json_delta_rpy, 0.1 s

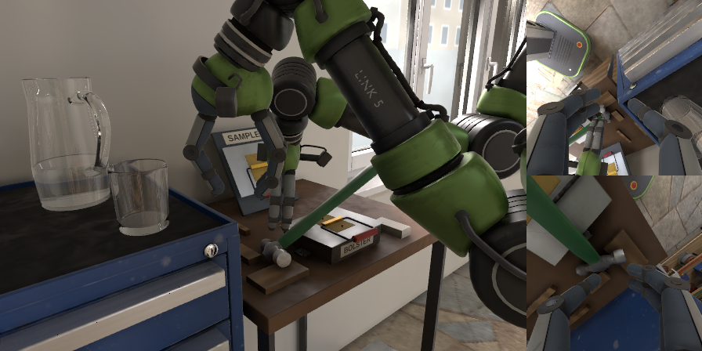R 519 61 97, 1 17 -98, -54 83 14, 37, tips 0 -27 146, 12 26 147, -12 26 147. L 464 254 224, 4 -10 -99, 90 43 -1, 38, tips 0 28 145, 12 -27 147, -12 -27 147. Base. Camera 206 616 360, 50 -82 -28, -85 -52 -2

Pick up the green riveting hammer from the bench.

{"right": {"position": {"x": 4.5, "y": -3.4, "z": -2.6}, "rotation": {"roll": -3.4, "pitch": 4.7, "yaw": 3.5}, "grip": 0.30}}
